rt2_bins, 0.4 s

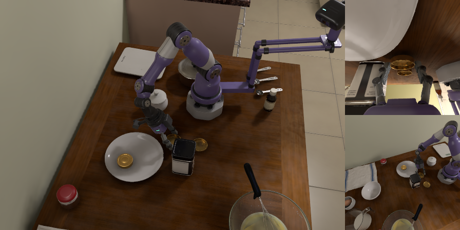R 186 -131 28, 8 48 -88, -99 17 0, 57. Camera 927 -146 1037, -65 1 -76, 2 100 0

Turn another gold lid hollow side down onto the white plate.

0 136 113 157 73 138 131 89
